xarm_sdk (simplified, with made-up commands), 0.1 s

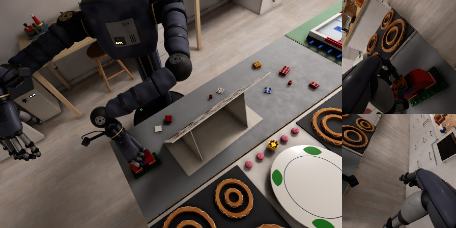R 610 -226 335, 0 0 -100, 97 25 0, 96, tips 15 -12 123, 21 106 124, 4 106 125, -13 107 122, -28 104 102. L 614 29 100, -10 19 -98, -88 -48 0, 16, tips 17 -25 107, 17 -67 108, 6 -45 64, -10 -41 58, -22 -41 52. Base. Camera 893 267 796, -55 -12 -83, 4 98 -17
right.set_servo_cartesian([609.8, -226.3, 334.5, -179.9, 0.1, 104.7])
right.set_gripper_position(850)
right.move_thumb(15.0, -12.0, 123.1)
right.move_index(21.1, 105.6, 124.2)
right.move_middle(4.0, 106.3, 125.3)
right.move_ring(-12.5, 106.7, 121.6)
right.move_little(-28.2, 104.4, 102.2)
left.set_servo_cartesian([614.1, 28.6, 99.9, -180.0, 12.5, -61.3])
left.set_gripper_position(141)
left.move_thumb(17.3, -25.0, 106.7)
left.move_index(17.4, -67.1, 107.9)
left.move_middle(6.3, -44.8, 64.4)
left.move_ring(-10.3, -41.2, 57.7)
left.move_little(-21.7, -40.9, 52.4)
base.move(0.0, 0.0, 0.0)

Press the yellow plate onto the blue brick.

left.set_servo_cartesian([614.7, 28.6, 96.6, -180.7, 9.6, -61.5])
left.set_gripper_position(5)
left.move_thumb(17.0, -26.6, 105.7)
left.move_index(17.8, -62.8, 106.6)
left.move_middle(6.3, -44.8, 64.3)
left.move_ring(-10.5, -41.4, 57.6)
left.move_little(-21.3, -40.9, 52.3)
base.move(0.1, 0.0, 0.0)
